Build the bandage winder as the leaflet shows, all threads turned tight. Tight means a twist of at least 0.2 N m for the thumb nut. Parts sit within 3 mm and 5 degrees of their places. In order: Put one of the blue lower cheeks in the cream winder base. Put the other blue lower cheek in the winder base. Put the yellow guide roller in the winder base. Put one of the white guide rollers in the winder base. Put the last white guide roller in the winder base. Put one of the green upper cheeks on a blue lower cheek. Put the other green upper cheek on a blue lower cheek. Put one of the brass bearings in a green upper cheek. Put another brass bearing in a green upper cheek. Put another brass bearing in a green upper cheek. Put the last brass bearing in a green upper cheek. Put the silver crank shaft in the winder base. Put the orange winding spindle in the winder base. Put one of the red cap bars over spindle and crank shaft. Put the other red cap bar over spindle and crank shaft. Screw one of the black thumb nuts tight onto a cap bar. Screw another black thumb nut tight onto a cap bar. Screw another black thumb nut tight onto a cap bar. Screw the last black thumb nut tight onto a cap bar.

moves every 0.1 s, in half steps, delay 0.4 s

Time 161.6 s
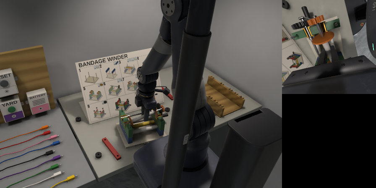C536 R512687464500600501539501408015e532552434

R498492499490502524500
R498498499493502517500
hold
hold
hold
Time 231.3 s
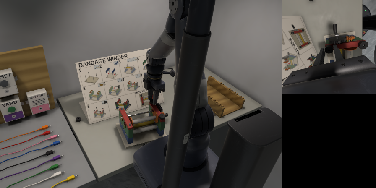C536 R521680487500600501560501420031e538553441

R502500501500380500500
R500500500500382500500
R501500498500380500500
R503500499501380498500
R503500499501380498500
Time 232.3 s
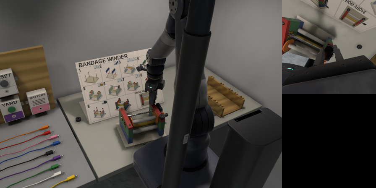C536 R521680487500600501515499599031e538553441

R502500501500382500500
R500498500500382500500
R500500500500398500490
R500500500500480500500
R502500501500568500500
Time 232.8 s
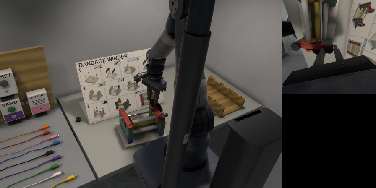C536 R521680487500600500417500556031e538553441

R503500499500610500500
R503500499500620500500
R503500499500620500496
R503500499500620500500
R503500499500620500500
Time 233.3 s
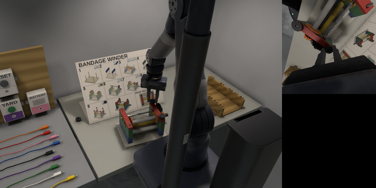C536 R521680487500600500409500541025e538553441

R503500499500620500500
R503500499500618500500
R503500499500620500500
R503500497500620500500
R503500497500618500500
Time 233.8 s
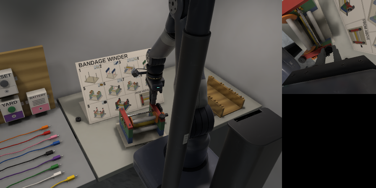C536 R521680487500600500497500600024e538553441

R503500497500620500500
R503500497498618499500
R502500496498620499500
R502500496500618500500
R502500496500620500500
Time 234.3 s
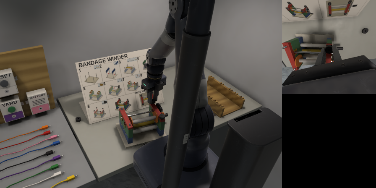C536 R521680487500600501588500547024e538553441

R502500496500620500500
R502500496500618500500
R501500498500620500500
R501500498499618502500
R501500498499620502500
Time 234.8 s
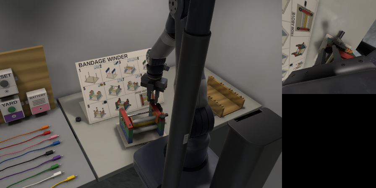C536 R521680487500600501581500441024e538553441

R501500498500620500500
R501500498500620500500
R501500498500620500500
R501500498500610500500
R501500498500570500500
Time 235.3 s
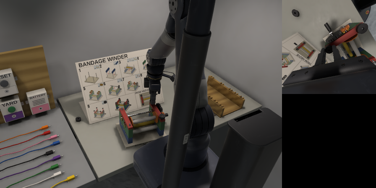C536 R521680487500600501483501402024e538553442

hold
hold
hold
R501498498500450500510
R501498498500402500507
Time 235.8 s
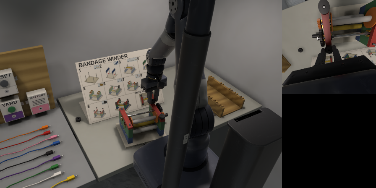C536 R521681487500600501414501449024e538553441

R502498501500384500500
R502498501500382500500
R500498500500382500500
R500500500500382500500
R500500500500380500500
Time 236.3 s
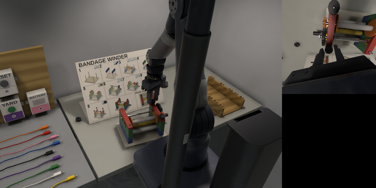C536 R521680487500600501445501416031e538553441

R502500501500382500500
R503498499500380500500
R501498498500380500500
R500500500500380500500
R500500500500380500500
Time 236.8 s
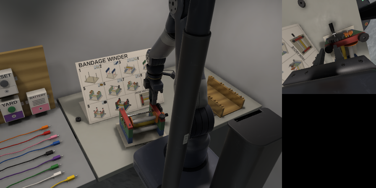C536 R521680487500600501551501414031e538553441

R502500501500382500500
R503500499500382500500
R501500498500380500500
R501498498500382500500
R500498500500382500500
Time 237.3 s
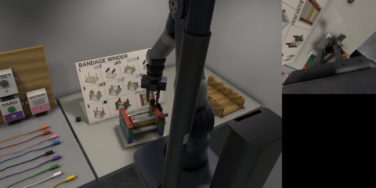C536 R521680487500600501600500508031e538553441

R502500501500380500500
R502500501500382500500
R502500501500382500500
R501500498500380500500
R501498498500382500500
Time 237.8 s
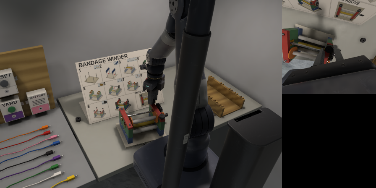C536 R521680487500600501536500593031e538553441

R500498500502380501500
R500500500502380501500
R503500499500380500500
R503500499500398500490
R500500500500480500500
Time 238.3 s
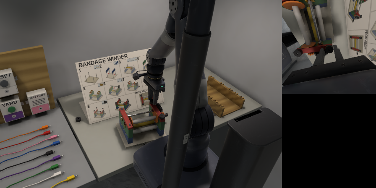C536 R521680487500600500433500574031e538553441

R500500500500568500500
R503500499500612500500
R503500499500620500500
R503500499500620500495
R503500499500618500500
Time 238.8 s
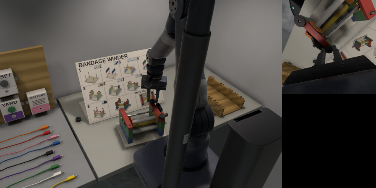C536 R521680487500600500402500521025e538553441

R503500499500618500500
R503500499500620500500
R503500499500620500500
R503500499500620500500
R503500499500618500500
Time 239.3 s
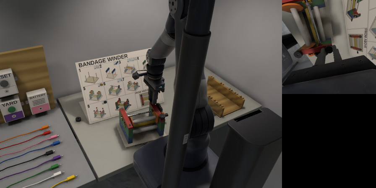C536 R521680487500600501475499597025e538553441

R503500499500618500500
R501500498500620500500
R501500498500620500500
R501500498499620502500
R501500498499618502500
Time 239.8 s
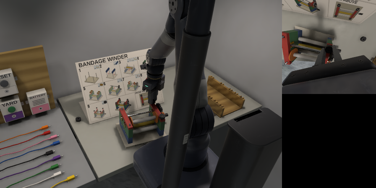C536 R521680487500600501568499573025e538553441

R501500498500620500500
R503500499500618500500
R503500499500620500500
R503500499500620500500
R503500499500620500500
